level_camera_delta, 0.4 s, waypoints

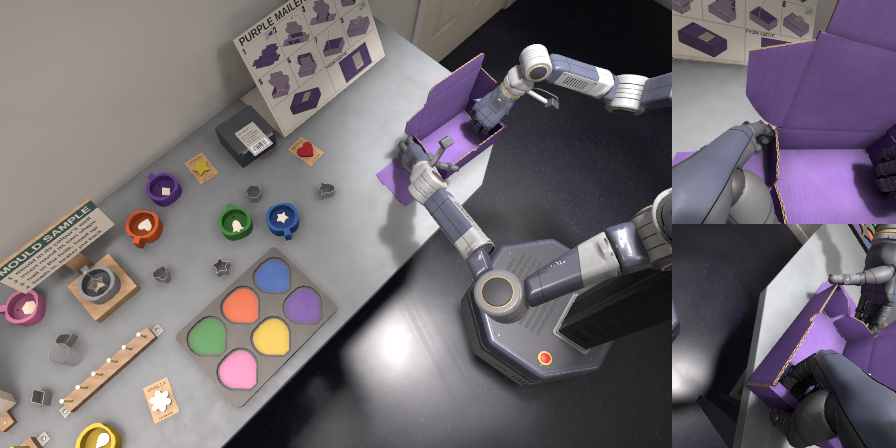R 433 1160 813, 9 95 31, -73 28 -63, 4, tips 16 37 123, 23 57 124, 4 56 124, -13 54 121, -28 56 110. L 267 1138 702, 61 66 44, 70 -18 -69, 96, tips 18 31 112, 21 -123 113, 4 -123 115, -13 -118 114, -28 -115 94. Base. Camera 1183, 0 92 40, 100 -1 0

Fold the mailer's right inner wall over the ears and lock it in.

R500503501500500499508t500496500i500505500m500506500r500506500l500505500 L500501500500500500500t498494503i499501500m500501500r500500500l500500500 B500500500
